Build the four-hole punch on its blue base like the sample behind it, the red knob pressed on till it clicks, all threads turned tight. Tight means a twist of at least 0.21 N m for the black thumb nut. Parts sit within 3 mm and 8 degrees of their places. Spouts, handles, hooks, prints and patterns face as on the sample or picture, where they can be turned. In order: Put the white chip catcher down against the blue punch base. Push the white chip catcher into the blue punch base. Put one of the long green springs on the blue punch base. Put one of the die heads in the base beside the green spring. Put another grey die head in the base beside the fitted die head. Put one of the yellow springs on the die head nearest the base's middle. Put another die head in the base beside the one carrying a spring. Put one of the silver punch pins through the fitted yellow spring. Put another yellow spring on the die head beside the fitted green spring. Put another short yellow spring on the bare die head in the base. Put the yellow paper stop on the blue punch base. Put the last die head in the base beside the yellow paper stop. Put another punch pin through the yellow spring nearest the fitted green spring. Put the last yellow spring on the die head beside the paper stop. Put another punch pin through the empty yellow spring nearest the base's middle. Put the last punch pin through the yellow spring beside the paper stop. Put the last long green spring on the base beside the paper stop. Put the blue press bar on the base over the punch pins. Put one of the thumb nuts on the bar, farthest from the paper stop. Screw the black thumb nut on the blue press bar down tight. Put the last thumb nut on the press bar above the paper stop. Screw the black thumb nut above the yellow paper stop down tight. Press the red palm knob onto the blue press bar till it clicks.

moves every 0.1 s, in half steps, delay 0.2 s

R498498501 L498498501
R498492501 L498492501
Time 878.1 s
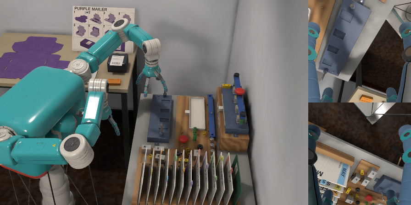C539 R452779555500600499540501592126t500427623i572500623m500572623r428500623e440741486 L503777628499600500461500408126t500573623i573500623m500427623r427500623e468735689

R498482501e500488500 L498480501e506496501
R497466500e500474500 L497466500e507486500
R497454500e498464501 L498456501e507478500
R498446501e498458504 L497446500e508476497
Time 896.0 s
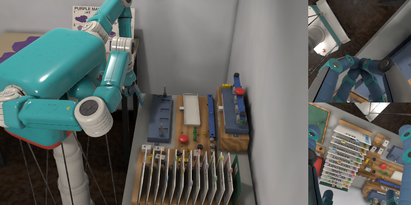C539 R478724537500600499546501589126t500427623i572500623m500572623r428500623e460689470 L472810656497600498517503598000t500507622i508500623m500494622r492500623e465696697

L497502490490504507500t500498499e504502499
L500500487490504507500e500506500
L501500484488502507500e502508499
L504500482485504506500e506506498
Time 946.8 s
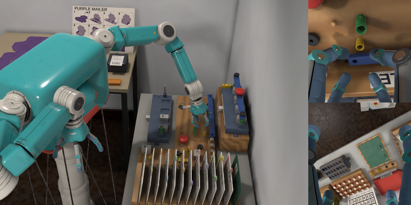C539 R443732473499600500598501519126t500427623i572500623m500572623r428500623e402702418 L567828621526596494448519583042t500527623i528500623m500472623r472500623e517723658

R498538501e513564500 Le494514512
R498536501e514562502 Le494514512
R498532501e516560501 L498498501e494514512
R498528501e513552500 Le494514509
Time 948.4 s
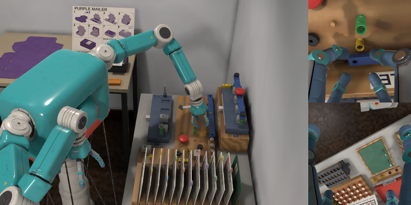C539 R443749473499600500598501519126t500427623i572500623m500572623r428500623e409728419 L567830621526596494448519583042t500527623i528500623m500472623r472500623e515730662

L498552501
L498544501t500496500i495500500m500504500r504500500
L498532501t500488500i487500500m500512500r512500500
L498518501t500488500m500512500r512500500
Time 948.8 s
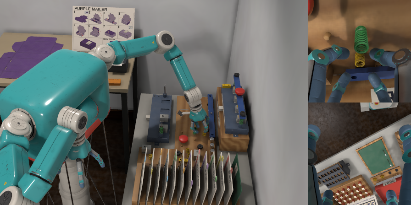C539 R443749473499600500598501519126t500427623i572500623m500572623r428500623e409728419 L567841622526596495448519584042t500527623i528500623m500472623r472500623e517737659

L500508500t500498499i495500498m500504499r504500499
Lt500496498i491500496m500508496r508500496
L498498501t500493496i488500493m500513493r512500493
Lt500491496i488500494m500514493r514500493
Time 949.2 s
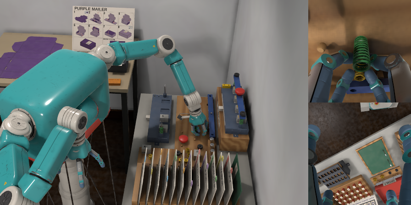C539 R443749473499600500598501519126t500427623i572500623m500572623r428500623e409728419 L567845622526596495448519584023t500518623i517500623m500481623r481500623e517740658

Lm500513494r513500494
Lt500498499i497500499
Li499500500
hold
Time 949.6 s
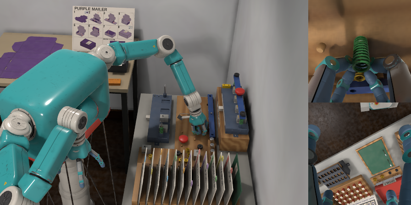C539 R443749473499600500598501519126t500427623i572500623m500572623r428500623e409728419 L567845622526596495448519584014t500510619i505500617m500483622r482500622e517740658

hold
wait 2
L498488501
L496480501
L491488504
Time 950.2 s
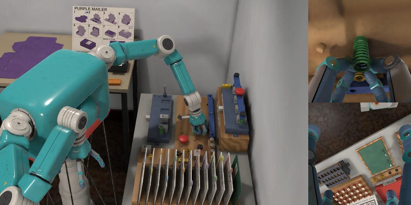C539 R443749473499600500598501519126t500427623i572500623m500572623r428500623e409728419 L567844622526596495448519584014t500510619i506500617m500483622r482500622e517739658

L485502506
L489510506500498500500
L495512504
hold
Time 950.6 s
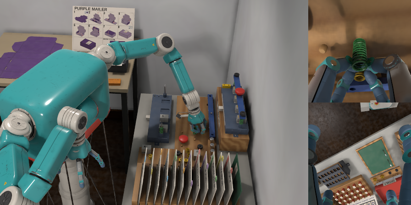C539 R443749473499600500598501519126t500427623i572500623m500572623r428500623e409728419 L565844623526596495448519583014t500510619i506500617m500483622r482500622e516738660

L500500500
hold
hold
hold
hold
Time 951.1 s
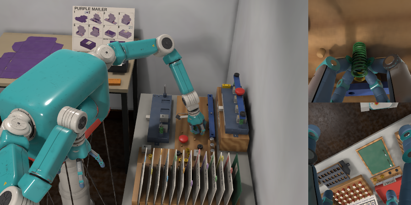C539 R443749473499600500598501519126t500427623i572500623m500572623r428500623e409728419 L565845623527596495448519583014t500510619i506500617m500483622r483500622e516739660

hold
Lt500502501i502500501m500511495r510500496
Lt500509503i510500504m500502499r501500499
Lt500515504i519500506m500492501r492500501
Lt500515503i520500505m500490501r490500501
Lm500489501r490500501
Lm500494500r494500500
Li503500500m500498500r498500500
